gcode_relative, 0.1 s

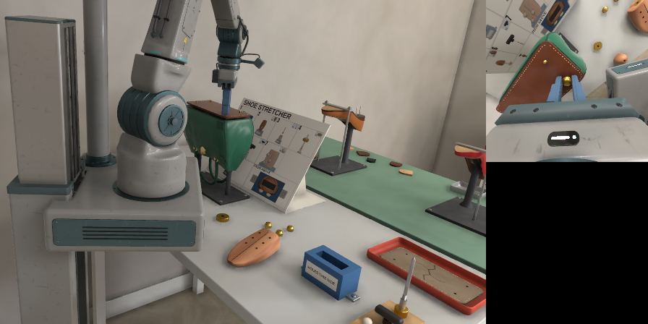R 253 360 287, 1 0 -100, -20 -98 0, 19. Base. Camera 104 -886 555, 16 93 -32, 99 -14 9

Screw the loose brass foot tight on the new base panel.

G91 G1 X-0.1 Y0.0 Z0.0 A0.2 B-0.5 C-12.5 S0.0
